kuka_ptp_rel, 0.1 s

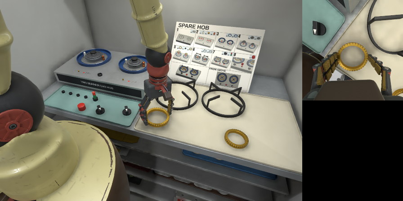R joints 29 8 47 106 0 19 -65, 394 -199 841, -1 0 -100, 60 -80 -1, 102. Torso joints 250. Base. Camera -120 -295 1381, 73 17 -66, 22 -98 -1

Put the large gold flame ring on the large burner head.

PTP_REL {A1 0.00, A2 0.01, A3 -0.04, A4 -0.04, A5 -0.01, A6 0.07, A7 0.01}
GRIP(92.6)
